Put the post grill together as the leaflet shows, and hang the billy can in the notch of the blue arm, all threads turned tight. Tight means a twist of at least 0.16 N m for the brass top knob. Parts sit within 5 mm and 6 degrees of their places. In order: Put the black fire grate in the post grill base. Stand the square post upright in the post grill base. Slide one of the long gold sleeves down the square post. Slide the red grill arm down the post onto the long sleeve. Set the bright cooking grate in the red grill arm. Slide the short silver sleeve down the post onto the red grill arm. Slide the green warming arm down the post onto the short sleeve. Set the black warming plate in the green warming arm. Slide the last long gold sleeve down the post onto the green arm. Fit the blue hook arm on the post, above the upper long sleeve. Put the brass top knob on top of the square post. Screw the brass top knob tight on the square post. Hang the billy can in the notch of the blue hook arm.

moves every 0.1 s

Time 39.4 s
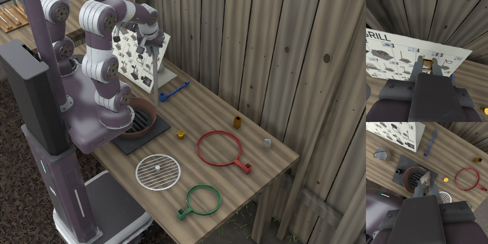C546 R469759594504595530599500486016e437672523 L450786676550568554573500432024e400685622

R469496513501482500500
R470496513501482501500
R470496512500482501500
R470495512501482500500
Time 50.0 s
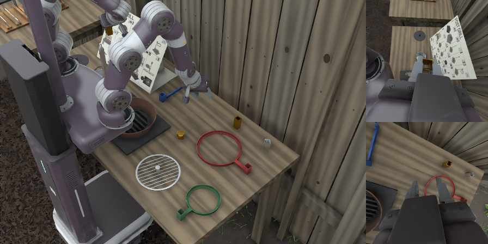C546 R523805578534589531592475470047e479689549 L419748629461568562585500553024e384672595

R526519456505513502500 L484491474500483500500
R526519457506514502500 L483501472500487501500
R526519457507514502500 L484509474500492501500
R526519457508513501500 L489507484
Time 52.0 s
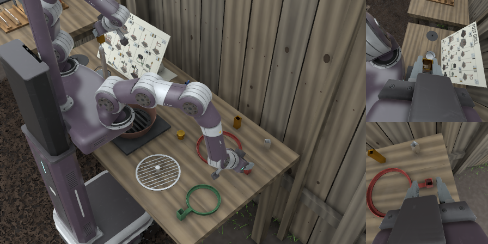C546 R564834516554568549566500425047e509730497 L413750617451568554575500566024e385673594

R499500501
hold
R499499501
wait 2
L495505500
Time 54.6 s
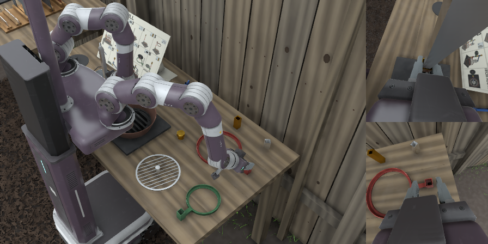C546 R564834516554568548566500425047e509730497 L412822617451568555574500567024e437714586

L497516502
L497508502
hold
hold
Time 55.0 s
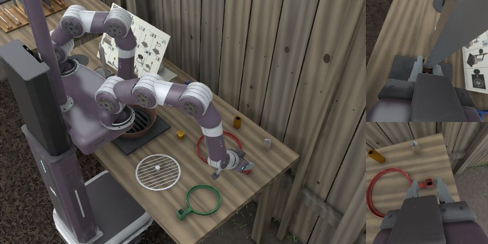C546 R564834516554568549566500425047e509730497 L412826617451568555574499567024e439718585

L497502502500500500526
hold
hold
L500499500
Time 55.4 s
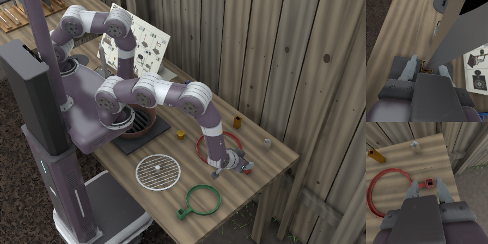C546 R564834517554568548566500425047e509730497 L411827618451568555574499567050e439719585

R501507500 L507495495499503498500
R505522502500499499500 L518486485498509494500
R510529505 L531481481498509490500
R512526508 L541482485497503487500
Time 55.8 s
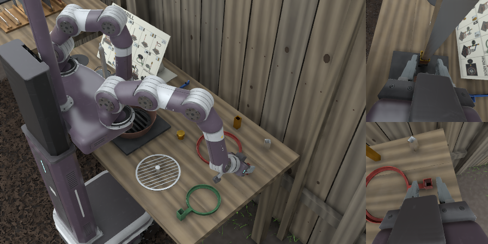C546 R566842518554568549567500426047e511738498 L419822613462573558580494560050e435711580

R509516509499500500460 L539486498497496486500
R504506505499500499460 L527489514498490489500
R501500502500500499464 L513492527498489492500
R499499500 L501493537497493493500
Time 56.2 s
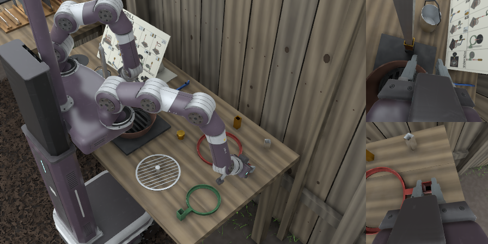C546 R569847520555568549567500426024e513743499 L431817615469580552573485567050e432704589

L494494544496498493500
L492495548493503491500
R497487502 L491495549492505489500
R495467504500499499500 L491494550492504487500
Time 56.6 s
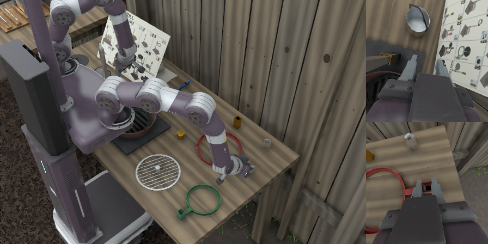C546 R569846520555568549567499426024e513742500 L429815638481588543570482569050e422697608

R490451511502497500500 L490494550492503486500
R481449519505494500500 L489494549492503486500
R476452525507491500500 L484495547493504488500
R474455529507489500500 L477496544494504490500
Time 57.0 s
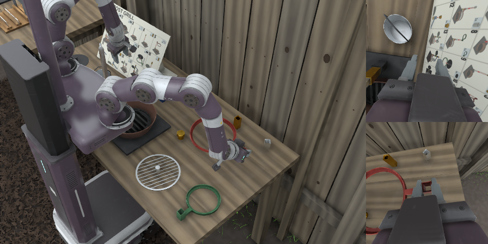C546 R562826527551566556573502432024e509723502 L424812659501595532569477569050e406693624

R472456531507489500500 L468499537493505493500
R471457531508489500500 L459501528491506496500
R473461529507489500500 L457503520491506498500
R477466524506490500500 L462504515493506500500
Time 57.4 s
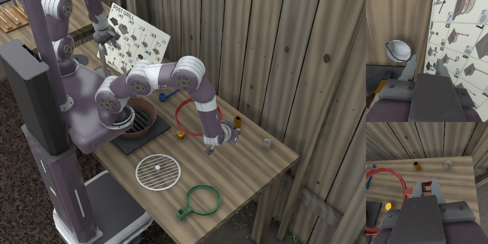C546 R550809540541560569583506445024e503710506 L408813672510598519573480566050e393691639

R480471520505491500500 L467504512494506501500
R481472519505492499500 L469503511494507502500
R480471520505491499500 L468504510494508503500
R478470520505490499500 L466504511495509505500
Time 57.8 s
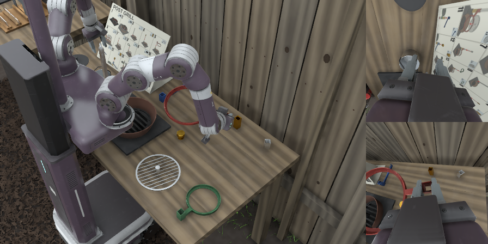C546 R542797548532556577590508457024e498701510 L395814677510599509580487559050e385692649

R477467522505489499500 L465503511495511506500
R474462526505487498500 L464503511495512507500
R471459529504485497500 L470503509496510507500
R470458529504484496500 L484502505498506504500
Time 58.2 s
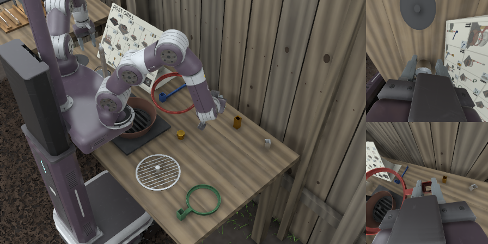C546 R533785558521551583596506472024e490692515 L381816681502600501588497548050e378695653

R470458528504483495500
R471460526504483495500 L500499500500500501500
R472463524503483495500
R474464523502483494500 L500499499
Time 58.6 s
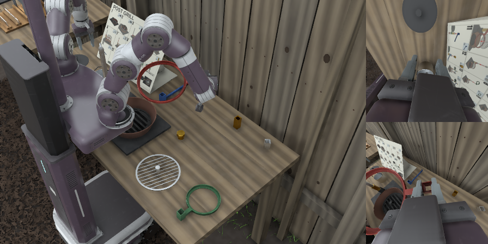C546 R519766571501547588600497500024e479683522 L379816682500600500589500545050e378696653

R475465522502483493500
R475467521502483493500
R475470520501483493500
R474472519501483494500
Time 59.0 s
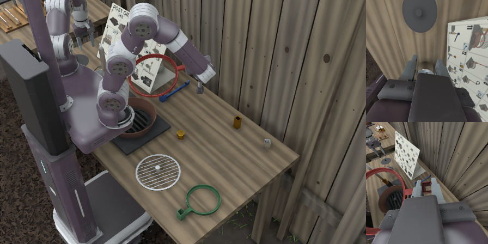C546 R510755579486547587596486522024e469678527 L379816682500600500589500545050e378696653

R472475518501482496500
R468481517500482498500
R465486515499482499500
R462491513498482501500
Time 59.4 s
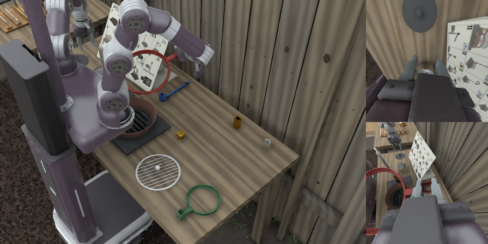C546 R495746588465549579584480550024e463675530 L379816682500600500589500545050e378696653

R462495512498482503500
R463497511498482503500
R465498509497482503500
R466498508497482503500
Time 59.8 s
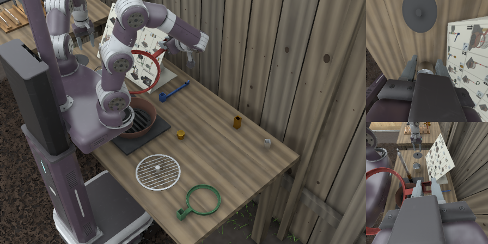C546 R479745594444551565568483572024e461675534 L379816682500600500589500545050e378696653

R467498507497482503500
R467499505496480502500
R467500503495479502500
R467500502495478501500
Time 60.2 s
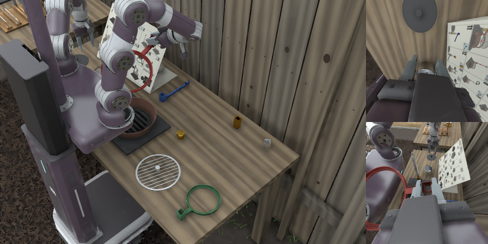C546 R466744599430552548549486586026e460675539 L379816682500600500589500545050e378696653

R468500500495478501500
R469501500495478500500
R470501499495477500500
R471501500496477499500
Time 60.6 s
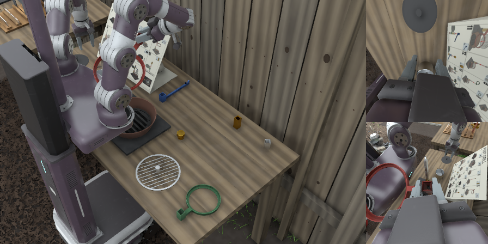C546 R453745602420554525523490597029e459677546 L379816682500600500589500545050e378696653

R472500500496478499500
R473500501497479498500
R474500502498479497500
R474500504498479497500
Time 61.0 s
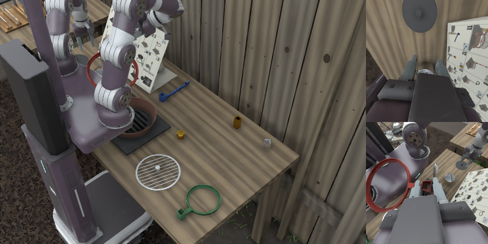C546 R441745604418558500495493600031e457679553 L379816682500600500589500545050e378696653

R474499505498479497500
R475499505499480496500
R475499505499480496500
R474499506499481496500
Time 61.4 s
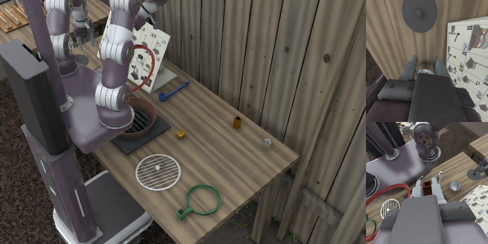C546 R430746607426562476465495594026e452681562 L379816682500600500589500545050e378696653

R473500507500482496500
R473502509500483495500
R472506511500484495500
R471513513499485497500
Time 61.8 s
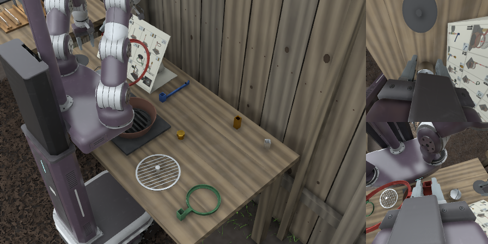C546 R418747611439567458441498581025e445686572 L379816682500600500589500545050e378695653

R476514511499489498500
R488508505499495499500
hold
hold
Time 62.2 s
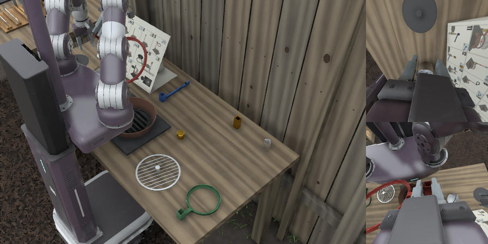C546 R412752615445568451433499574025e441691578 L379816682500600500589500545050e378695653

hold
R517490503499503499500
R534482508499507499500
R541484510499512499500
